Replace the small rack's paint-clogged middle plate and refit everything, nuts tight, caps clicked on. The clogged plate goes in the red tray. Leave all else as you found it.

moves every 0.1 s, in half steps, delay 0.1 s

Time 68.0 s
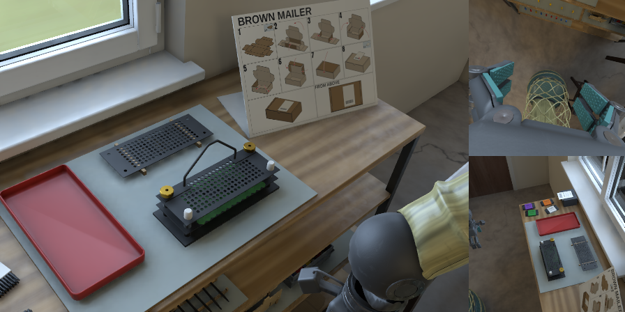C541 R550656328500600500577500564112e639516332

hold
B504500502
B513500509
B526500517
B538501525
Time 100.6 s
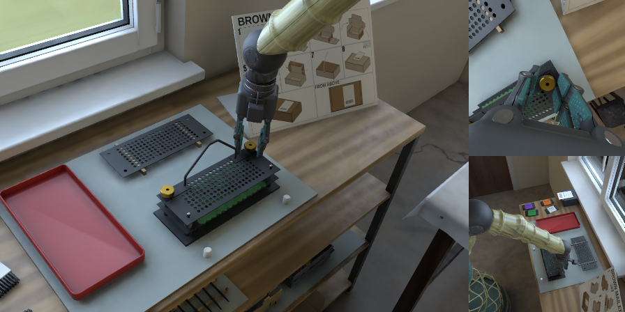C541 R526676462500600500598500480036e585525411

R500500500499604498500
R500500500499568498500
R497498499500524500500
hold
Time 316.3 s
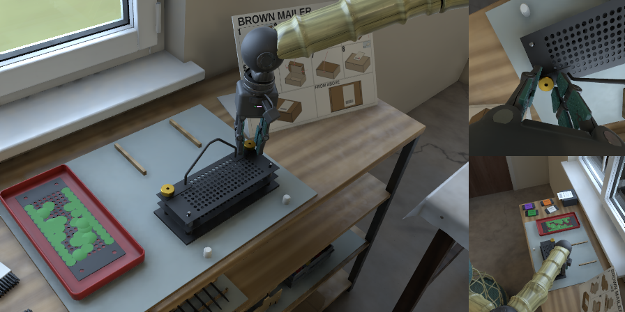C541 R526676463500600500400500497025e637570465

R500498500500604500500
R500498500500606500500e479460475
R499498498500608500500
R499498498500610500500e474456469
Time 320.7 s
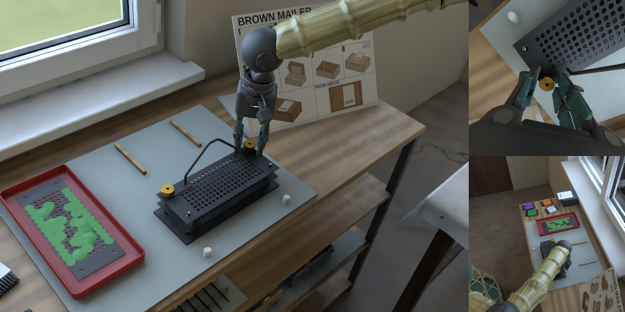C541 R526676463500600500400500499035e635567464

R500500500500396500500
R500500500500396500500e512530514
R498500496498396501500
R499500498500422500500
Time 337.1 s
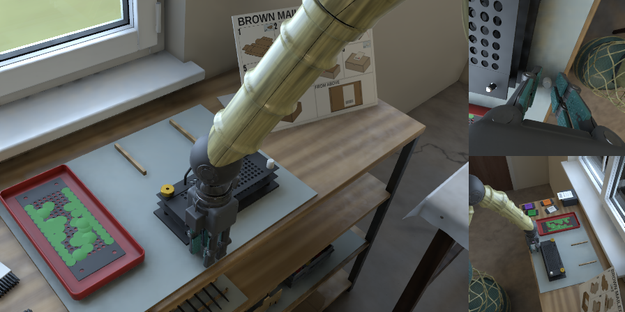C541 R506692399500600500569500428029e561527381

hold
hold
hold
hold
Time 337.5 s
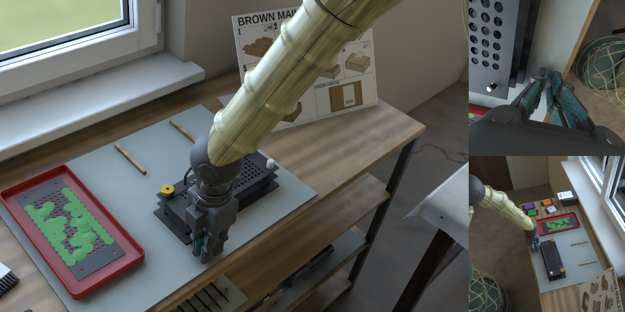C541 R506691399500600500569500428011e561527381

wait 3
R500488500
R500476500
R500464500
R496454502e532476496
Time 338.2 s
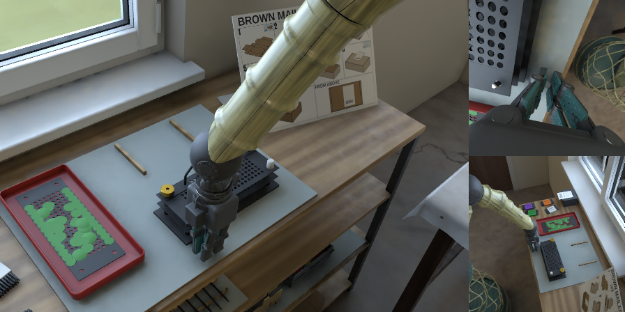C541 R506689400500600500569500428011e563526380

R488438511e540474499
R479430525e541476500
R468440538e526488511
R460462544
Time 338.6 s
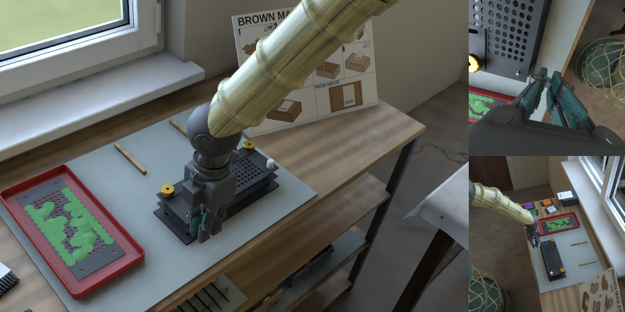C541 R504676402500600500569500428011e571520379

R465492540
R476510527
R488510511
hold
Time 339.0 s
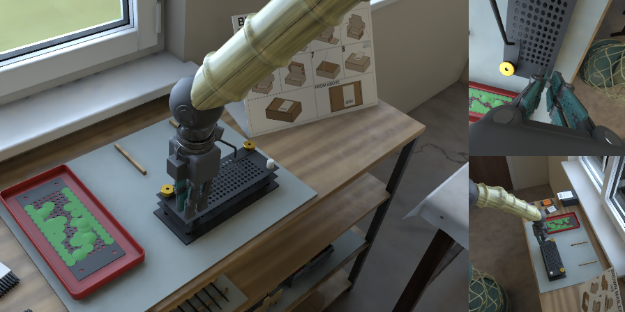C541 R497673410500600500569499428011e570522383

R500500500
hold
hold
hold
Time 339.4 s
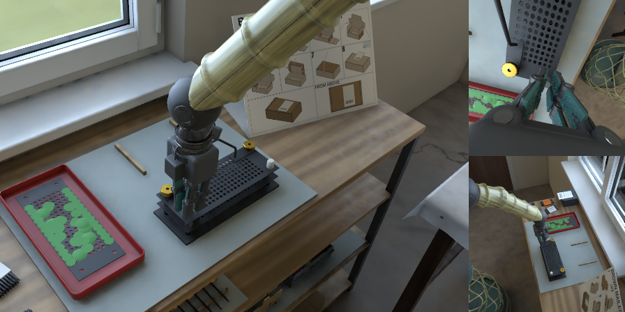C541 R496673411500600500569500428011e569523384

R500506500
R499512503
R497514504
R498512501
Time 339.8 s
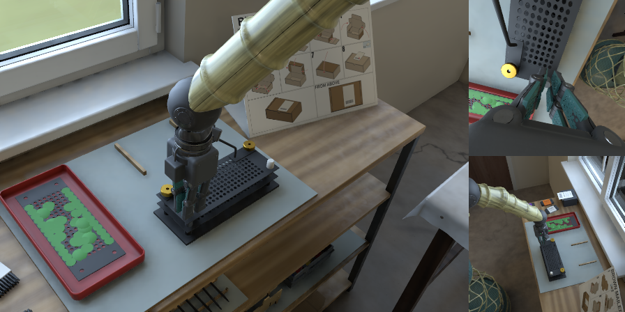C541 R496674411500600500569500428011e568523384

R500512500
R500514500
R500512500
R500514500
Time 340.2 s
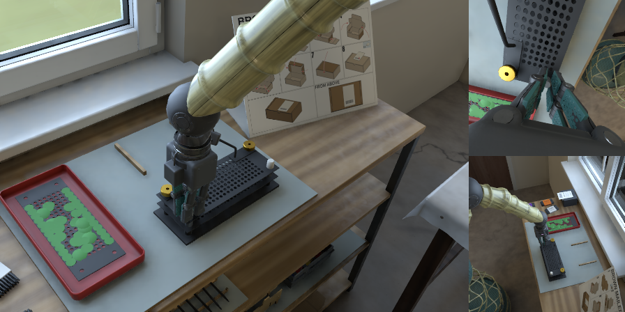C541 R496677411500600500569500428011e566524385

R500518500
R500522500
hold
hold
R500514500
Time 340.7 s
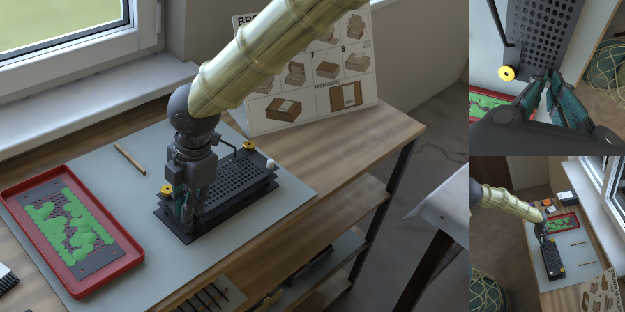C541 R496677411500600500569500428011e566525384

R500506500
R500500500
R500496500
hold
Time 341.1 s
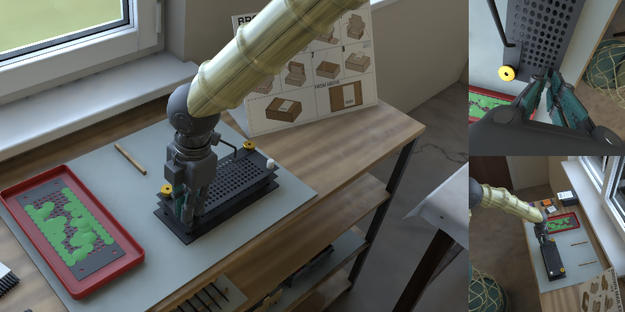C541 R496677411500600500569500428011e566524384

hold
R500500500
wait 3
R500500500500500500517
hold
hold
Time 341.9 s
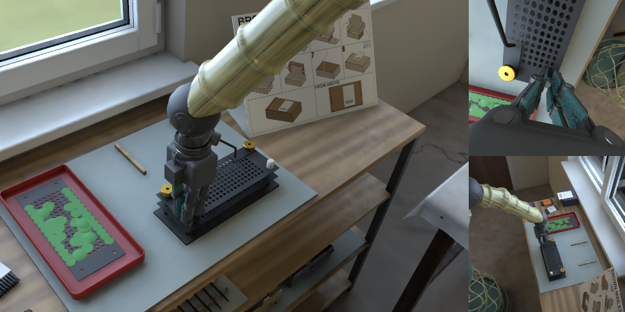C541 R496677411500600500569500428011e567524384

R500498500
hold
hold
R500480500500500500528
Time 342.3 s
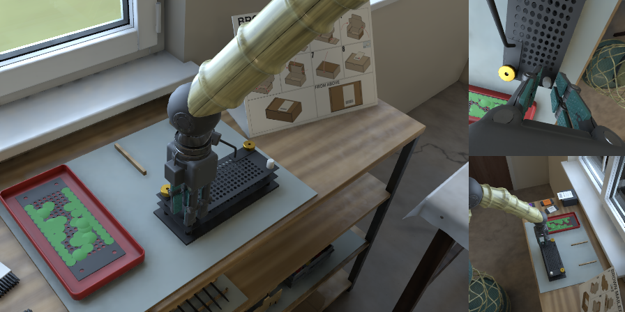C541 R496677411500600500569500428028e567524384

R500460500
R504448498
R509446495
R522438490e552468483
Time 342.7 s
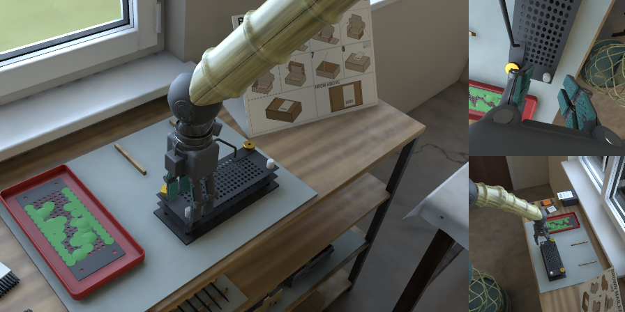C541 R496670411500600500569500428056e571521382

R537430484e568462479
R557432478
R570446473
R571464471
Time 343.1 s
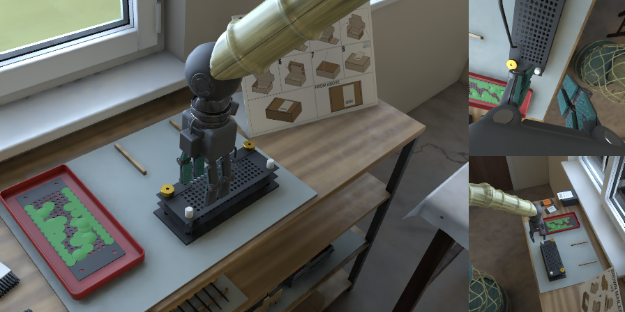C541 R504655408499600500569501428056e585513377

R567480473
R553490480e546484489
R538496486
R519500494
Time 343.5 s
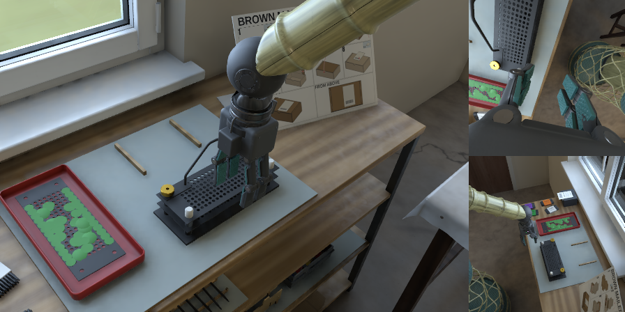C541 R518650403499600500569501428056e599507371

R505500497
hold
hold
hold
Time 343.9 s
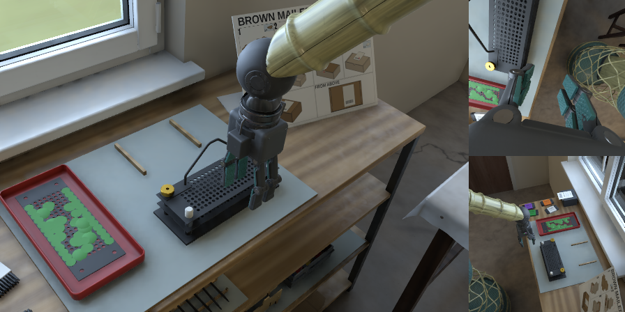C541 R521649402500600500569500428056e601506370

hold
hold
hold
hold
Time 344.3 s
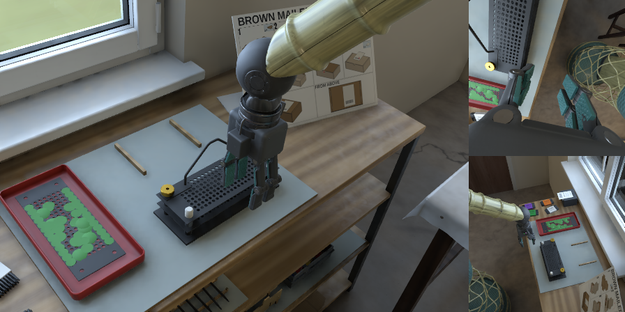C541 R521649402500600500569500428056e601506371

hold
hold
hold
hold
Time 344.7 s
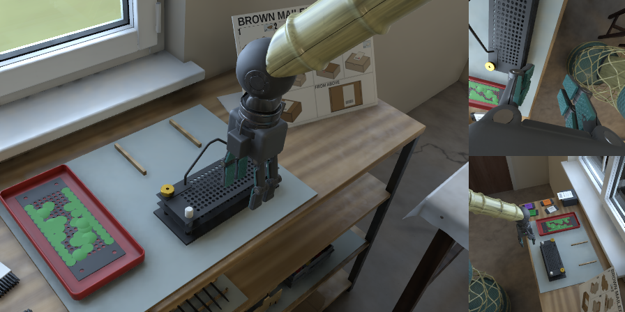C541 R521649402500600500569500428056e601506370

done
